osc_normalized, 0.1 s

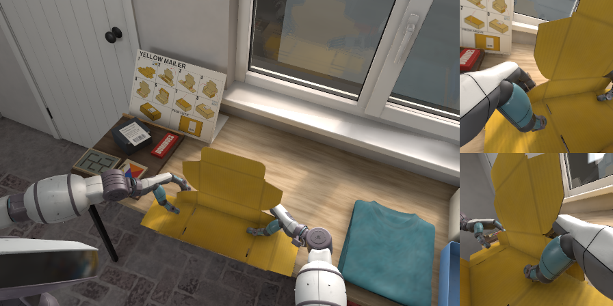R 754 -130 784, -27 79 -55, 81 50 32, 49, tips 29 24 152, 30 95 154, 6 93 155. L 703 126 802, 3 -69 -72, -100 -4 -1, 58, tips 21 -19 153, 30 -98 155, 6 -97 154. Base. Camera 101 -324 1895, 61 27 -75, 43 -90 3

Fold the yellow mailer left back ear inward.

[0.000, 0.000, 0.000, 0.000, 0.000, 0.000, 0.13, 0.000, 0.000, 0.000, 0.000, 0.000, 0.000, 0.000, -0.010, 0.003, 0.000, 0.000, 0.000, 0.000, 0.000, 0.000, 0.05, 0.000, 0.000, 0.000, 0.000, 0.000, 0.000, 0.000, 0.000, 0.000, 0.000, 0.000, 0.000]
